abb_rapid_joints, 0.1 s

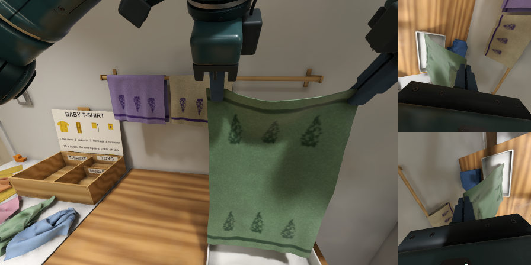R joints 133 47 -74 109 100 -108 -26, 392 -198 1294, 61 -1 -79, -79 1 -61, 2. L joints 130 16 -71 96 94 -109 -9, 392 19 1294, 62 0 -78, 78 -1 62, 2. Torso joints 362. Base. Head 8 22. Camera 121 13 1328, 92 13 -38, 14 -99 0
T_ROB_R: MoveAbsJ [133.0,47.0,-73.6,108.7,100.3,-108.4,-25.8], vmax, fine, tool0;
T_ROB_R: g_MoveTo 1.9;
T_ROB_L: MoveAbsJ [130.4,16.0,-70.8,96.3,94.2,-109.2,-9.0], vmax, fine, tool0;
T_ROB_L: g_MoveTo 1.9;
Set_torso [362.4];
Set_base [0.0,0.0,0.0];
Set_head [7.9,22.1];

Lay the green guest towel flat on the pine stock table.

T_ROB_R: MoveAbsJ [132.9,47.1,-73.6,108.6,100.3,-108.4,-26.0], vmax, fine, tool0;
T_ROB_R: g_MoveTo 0.0;
T_ROB_L: MoveAbsJ [130.4,15.8,-70.9,96.1,94.2,-109.1,-9.1], vmax, fine, tool0;
T_ROB_L: g_MoveTo 0.0;
Set_base [-3.1,28.3,0.0];
